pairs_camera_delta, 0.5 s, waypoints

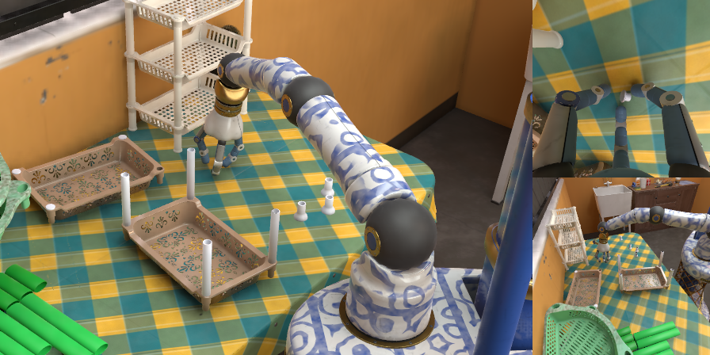R -115 -32 2034, -20 78 60, 85 44 -29, 35, tips 0 -26 147, 22 12 146, -22 12 146. Camera 1119, 6 -83 -55

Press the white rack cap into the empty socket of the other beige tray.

position x=-6 y=-2 z=+1 rotation rx=+1.2 ry=-6.6 rz=-2.6 thumb thumb_x=+0 thumb_y=+0 thumb_z=+0 index index_x=+1 index_y=+0 index_z=+0 middle middle_x=+0 middle_y=+0 middle_z=+0
